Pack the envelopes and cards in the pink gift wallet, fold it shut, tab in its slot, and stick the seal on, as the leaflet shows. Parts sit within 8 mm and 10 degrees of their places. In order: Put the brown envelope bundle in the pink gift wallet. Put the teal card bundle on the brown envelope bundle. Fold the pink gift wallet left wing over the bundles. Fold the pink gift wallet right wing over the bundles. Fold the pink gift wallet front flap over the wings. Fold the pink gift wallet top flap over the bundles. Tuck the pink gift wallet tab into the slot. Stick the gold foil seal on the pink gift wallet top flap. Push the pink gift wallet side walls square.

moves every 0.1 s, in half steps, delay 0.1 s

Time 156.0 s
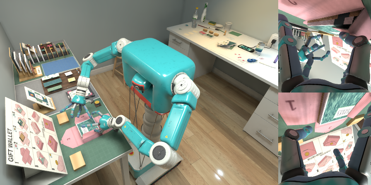C542 R402709428476567429490426434070t500458624i596500609m500541624r406500611e411680539 L434709416416540537512579440087t500549623i590500614m500448623r408500612e525674342

R474510532501534494500 L502502500t500508500
R476512532501534494500 Le498494498
R478512529499530496500 Lt500508499
R486506519500520498500 Lt500508499
R495502507 Lt500508499
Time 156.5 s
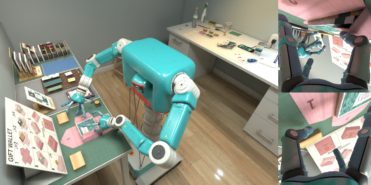C542 R394713437460568439467427440070t500458624i596500609m500541624r406500611e415685542 L434709416416540537511579440088t500550623i590500614m500448623r408500612e524673342

Lt500509499
hold
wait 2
R502498500 Lt500509500
R502498498 Lt500510500
hold
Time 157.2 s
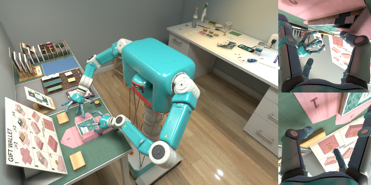C542 R394713437459568439466427440070t500458624i596500609m500541624r406500611e415685541 L434709416416540537511579439089t500551623i590500614m500448623r408500612e524673342

Lt500510499
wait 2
R502510502
R502520502
R504520499
R505512493
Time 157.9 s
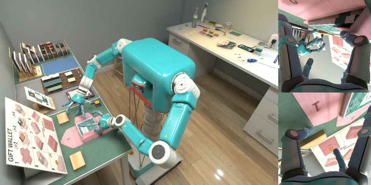C542 R394716437459568439466427440070t500458624i596500609m500541624r406500611e416687541 L434709416416540537511579439089t500551623i590500614m500448623r407500612e524673342

R508504488 Lt500511498
R510500488
R506498490t500499500
R507496492498498498500
R507492494t500499500
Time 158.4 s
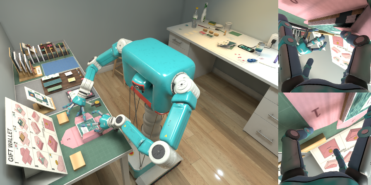C542 R395717435459568440467427440069t500459623i596500609m500541624r406500611e416688539 L434709416416540537511579439090t500552623i590500614m500448623r407500612e524673342

R507490494
R507486494t500500499
R507482494
R507482494 Lt500509500
R508482492
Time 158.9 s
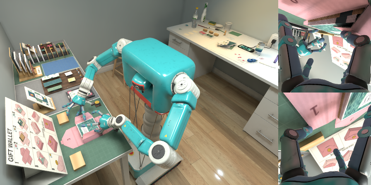C542 R396715435459568439468427440071t500457623i596500609m500541624r406500611e415687539 L434709416416541537511579439090t500552623i590500614m500448623r407500612e524673342

R508482490t500501500
R510484490
R512484489
R510488490t500502501
R497498507
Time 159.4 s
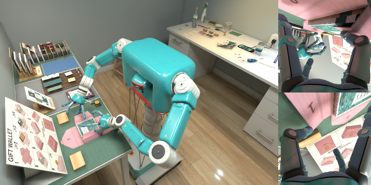C542 R397711433459568439467427440069t500459622i596500609m500541624r406500611e414686537 L434709416416541536512579439090t500552623i590500614m500448623r407500612e524673342

R488508521 Lt500509499
R488522519
R495530507t500499500
R500520500r497500497
hold
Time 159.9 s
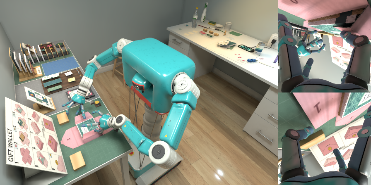C542 R395716436460568439467427441069t500459623i596500609m500541624r406500611e416687541 L434709416416541537512579439090t500552623i590500614m500448623r407500611e524673342

hold
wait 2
R505496495 Lt500509499
R508494492
R510484490 Lt500508499
R508474488
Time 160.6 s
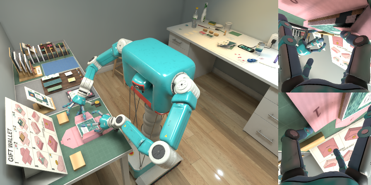C542 R396715435460568439467427441070t500458623i596500609m500541624r406500611e416687539 L434709416416541537512579439090t500552623i590500613m500448623r407500611e524673342

R511472483e487490480
R512476481 L502504498
R514480479
R514484479
R508498488
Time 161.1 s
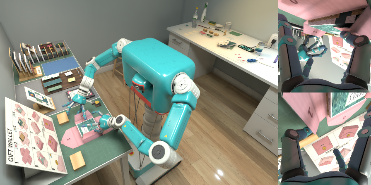C542 R399709430460568439467427441070t500458623i596500609m500541624r406500611e413686533 L434709416416541537512579439090t500552623i591500613m500448623r407500611e524673342

R502514498
R500522500 Lt500508499
R502522498t500501499 Lr497500497
R505520493
R508514488502502498500
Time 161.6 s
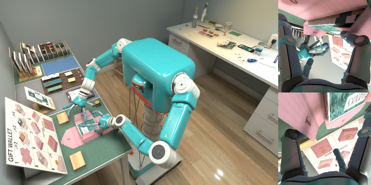C542 R400714429460568439467427441069t500458623i596500609m500541624r406500611e415689533 L434709416416540537511579439090t500551623i591500613m500448623r407500611e524673342

R503504485512502491500
R498494482523504485500 Lt500507500
R499490484525504484500
R501492487519502486500t500500501
R500494490516502488500
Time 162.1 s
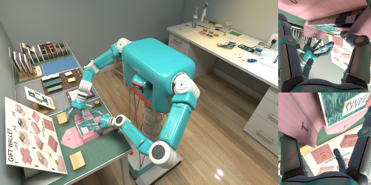C542 R400715425466580451459440431069t500458622i596500609m500541624r406500611e412685522 L434709416416540537512579439089t500551623i591500613m500448623r407500612e524673342

R500494490518502488500
R500494484523502485500
R500494482527504482500
R500494484525504482500
R501496487519502486500
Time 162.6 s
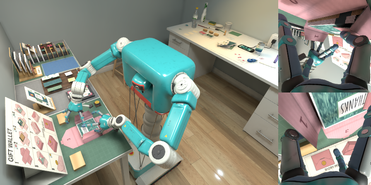C542 R400714422478592469450462422070t500457624i596500609m500541624r406500611e409679508 L434709416416541537512579439089t500551623i591500613m500448623r407500612e524673342

R502498489516502488500
R504498489516502488500t500502500
R503500485521504485500
R504504481527504482500
R507504478523502485500t500501499
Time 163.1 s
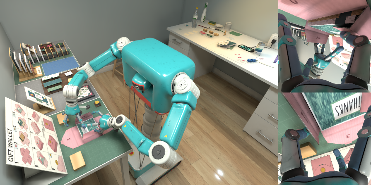C542 R401715419490599487444484419070t500458624i596500609m500541624r406500611e410674495 L434709416416541537512579439089t500551623i591500613m500448623r407500612e524673342

R509504477516502490500
R512498479509502494500t500501499 Li503500497
R514492479 Lt500508499
R515490476
R512492479t500501500 Li504500497
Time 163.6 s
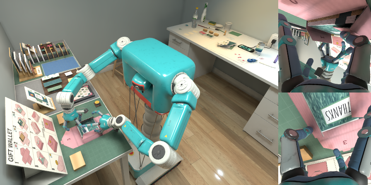C542 R404715413497600499443497418070t500458623i596500609m500541624r406500611e414671485 L434709416416541536512579439089t500551623i591500613m500448623r407500612e524673342

R507502486 L503502495
R501512496 L505502493
R498514500 L506500490i503500497
R498512502t500501501 L506500489i503500497
R499508504 L506500489
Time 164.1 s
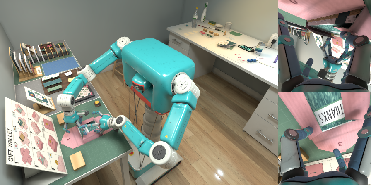C542 R405717411497600498443497418069t500459623i596500609m500541624r406500611e415672483 L435709415416540537511579440089t500551623i594500611m500448623r407500612e525672341

R497504505t500500501 L506500490t500508500i502500498
L505500493
Rt500499500
R500498502t500499500 Li502500498
Rt500498500
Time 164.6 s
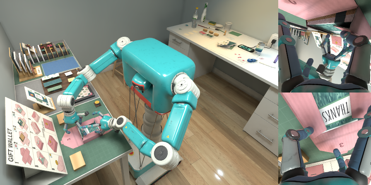C542 R404718411497600498443497418068t500460623i596500609m500541624r406500611e415672484 L435708414416540537511579440090t500552623i592500612m500448623r407500612e526672340

Lt500507499i502500498
Li504500496
Rt500498500
R503500497
R507500492
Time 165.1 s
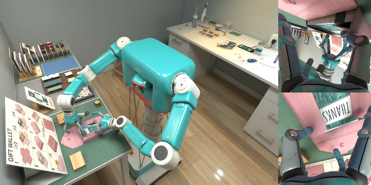C542 R404718411497600498443497418069t500459623i596500609m500541624r406500611e415672484 L435708414416540537512579440090t500552623i592500612m500448623r407500611e526672340

R510500488
R511502485 Lt500506499
R508504488
R505506495
R502506500t500501500
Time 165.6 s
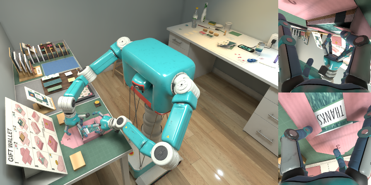C542 R406719408497600499443497418071t500457623i596500609m500541624r406500611e416672481 L435708413416540537512579440090t500552623i592500612m500448623r407500611e526672340

R499504504
R496502509t500501500
R492502512t500501500
R490500512 Lt500505500
R490500512
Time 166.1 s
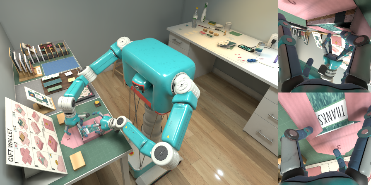C542 R406719410498600498443497418069t500459623i596500609m500541624r406500611e416672482 L435708413416540537512579440090t500552623i592500612m500448623r407500611e526672340

R494500511
hold
hold
Rt500498501
Lt500505500
Rt500497501 L502502498
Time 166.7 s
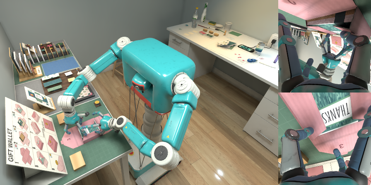C542 R405719411498600498443497418068t500460623i596500609m500541624r406500611e415673483 L435708413416540537512579440090t500552623i592500612m500448623r407500611e526672340

L503502495
R498502502503500503500t500496501 L505504493
R498502500510500506500 L506502490
R500500500514500509500
R502498498517500511500t500496500 L503502495
R503498497515500511500 L505496497505500495500t500502500m500502500
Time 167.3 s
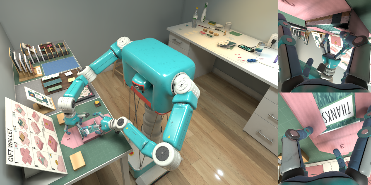C542 R405719411493600506442501418070t500458624i596500609m500541624r406500611e417670478 L436709412416540537512579440088t500550623i592500612m500448623r407500611e528672339

L514482497509498486500t500497500i503500497m500508500r498500498
R509498502500498502500t500499500 L525474501512498481500t500492499i500500499m500514499r501500501
R521496512500494500500 L534474513512498479500t500487499i497500502m500518498r504500503
R534498515500492502500i500500499e493508516 L542482524514498479500t500487499i496500503m500517498r505500504
R538498514500490502500t500501500 L548488532514498479500t500504501i504500497m500493501r496500496
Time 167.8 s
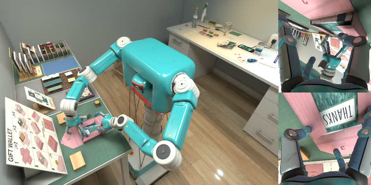C542 R408719412489599511445503417072t500456623i596500609m500541624r406500611e417670479 L442705413422549540524581447064t500541623i588500615m500463622r410500614e527663336

R538498516502492500500i501500499 L549494536514500479500i507500495
R537498520503498495500t500502500i499500501e491502514 L545502537514500479500t500508500m500487501r494500495
R538498522503502495500i500500501e487494515 L540510534514498479500i503500497
R536498523503502495500e487490513 L535516531512500479500i503500497
R529500520503508493500e488488511 L531518530512500479500i503500497
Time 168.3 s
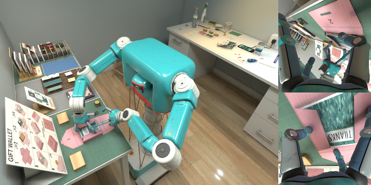C542 R418719417491599513447506415070t500458623i596500608m500541624r406500610e414670482 L454706422433558546541581458079t500546623i591500613m500454623r405500610e526663337

R514500517503520493500i500500499e488486509 L531520530514500479500
R503498512502526498500i500500499e489486506 L526516525511498483500
R497498507500524500500i501500499e491488506
R495498507500520500500r497500497 L503500503502500498500
R495498507500518500500i502500499m500500499e495490503 L500498500
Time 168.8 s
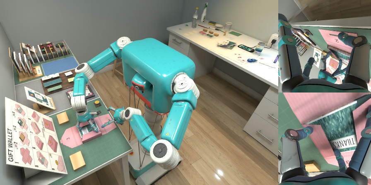C542 R420719420497599515434509426071t500458623i597500607m500542624r406500610e412667484 L460710428441563550552578465080t500546623i591500613m500453623r404500609e525665338

R497500505500512500500i499500501m500499499
Ri498500502
Rt500501500i497500503
R500498502500502502500i498500502
hold
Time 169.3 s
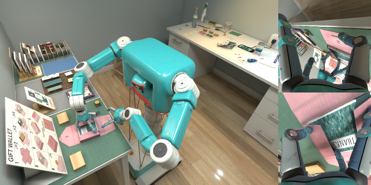C542 R420719421499599515429510430071t500458623i597500608m500542623r406500610e411666485 L460711428441563551553577465080t500546623i591500613m500453623r404500609e525665338

Rm500499500
hold
L486500503496494509500
L469502507492488518500
Ri498500501 L459502509489484523500
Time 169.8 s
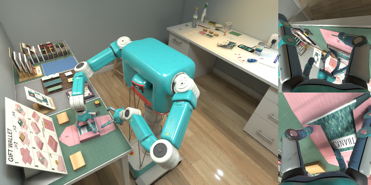C542 R420719421498599515429509431071t500458623i597500608m500542623r406500610e411666485 L458711428437561547550579465080t500546623i591500613m500453623r404500609e524670340

L457502507489484523500
Ri499500500m500498501 L466506505493490516500
R500500500i499500500 L479514505497496507500
R500502500i501500499 L490516502e494510510
R500502502500500502500i502500498m500498500 L497512503
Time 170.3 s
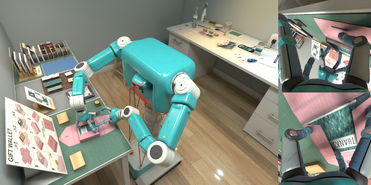C542 R420719421498599515429509431071t500458623i596500608m500542624r406500610e411666485 L448713429425555537542583464080t500546623i591500613m500453623r404500609e523679346

R497502505501506504500 L500506502
R495502507503514503500
R494502510503518503500t500502499i502500499 Lt500503501
R494502511503518503500m500498499
R494502511503518503500 Lt500504501
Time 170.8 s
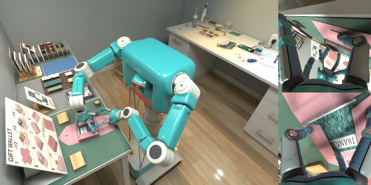C542 R419719422498599517423509437071t500458623i599500606m500542624r406500610e411666485 L448715429425555537542583464077t500544623i591500613m500453623r404500609e522679346

R494502510503516503500t500502500i496500504 Lt500505501
R495502505500512502500i497500503 Lt500506500
R497502503500506502500i497500503 Lt500507500
Rt500502501 L502500502500500500500
Rm500499500 Lt500507500
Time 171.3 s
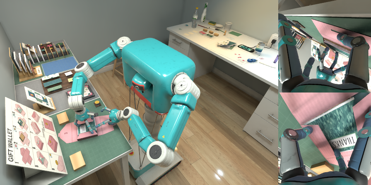C542 R418719423499598518419510443070t500458623i598500607m500541623r406500610e411667486 L448715429425554537542583464077t500544623i591500613m500453623r404500609e522679346

Rt500503501 Lt500508500
hold
Rm500499500 L500498500t500508500
L498488500t500509500
L487482495496496501500
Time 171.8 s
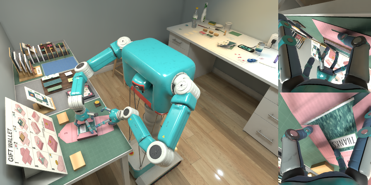C542 R418719423499598519418510443070t500458624i597500607m500541623r406500610e411667485 L448714430425554537542583464082t500548623i591500613m500453623r404500609e522679346

Rm500499500 L464488483489488505500
Ri498500501r497500497 L454498479485484507500t500498500
Rt500503499 L468508486491490504500t500494500
Ri497500502 L487512495496496501500
Ri496500503 L498512500t500496500
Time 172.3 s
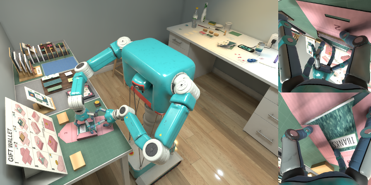C542 R418719423499598518418510443070t500458623i597500607m500541623r406500610e411667486 L440714426420554526543581461080t500547623i591500613m500453623r404500609e518679349

R499502504500502502500 L500510500
R497500507502502498500i494500505
R496498509501502496500t500503500e495494505
R496498509503502495500i496500503e493488506 Lt500505501
R496498509503502497500i496500503e494488501 Lt500506501
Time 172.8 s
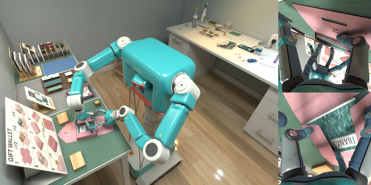C542 R418719424503598519418513444069t500459623i593500610m500541623r406500610e410665487 L440715426420555526543581460075t500542623i591500613m500453623r404500609e518680349

R496498509504502499500m500499500e494488501 Lt500507501
R496498509504502499500t500501500i498500502m500500501e496488499 Lt500508500
Rm500501500 Lt500509500
Lt500510500
Rt500500501i499500501
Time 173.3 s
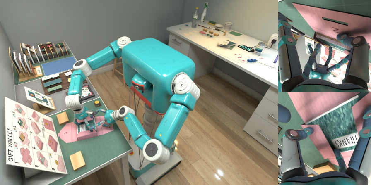C542 R417719426504598521418515445069t500460623i592500611m500542623r406500610e409663487 L440715426420555526543581460076t500543623i591500613m500453623r404500609e518680349

Ri500500501 Lt500511500
hold
Rt500499500i501500499 Lt500512500
Ri502500499
R500500502 Lt500512501
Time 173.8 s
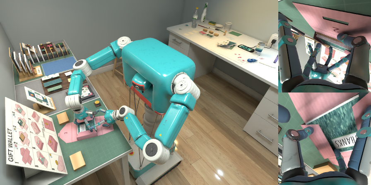C542 R417719426504598522418516445069t500459624i593500611m500542623r406500610e409663487 L440715426420554526543581461077t500544623i591500613m500453623r404500609e518680349

R499500504500508500500i503500497 Lt500513501
R499500506500516502500t500499499i503500497m500499500
R497500507500518502500t500499499m500499500 Lt500513500
R497502507498516502500i501500499 Lt500514500
R499504506495512505500 Lt500514499
